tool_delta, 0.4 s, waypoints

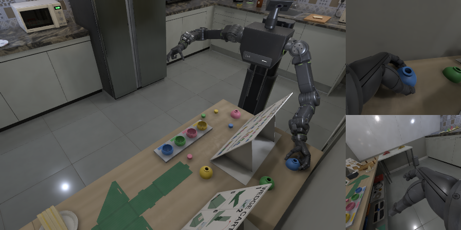R 23 564 1234, 6 53 -84, -100 0 -8, 81, tips 13 -11 103, 20 89 104, 5 90 105, -8 34 56, -18 33 50. L 576 778 569, -65 58 -49, -60 0 80, 55, tips 13 -3 105, 20 -69 106, 6 -72 105, -8 -34 55, -18 -33 50. Base. Camera 796, 0 65 76, 100 0 0

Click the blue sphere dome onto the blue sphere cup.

R500500500499500499500t500500500m499500500r500500500l500499501 L571512490490504507481t501479498i499510499m500510498r500500497l500500498 B500500500
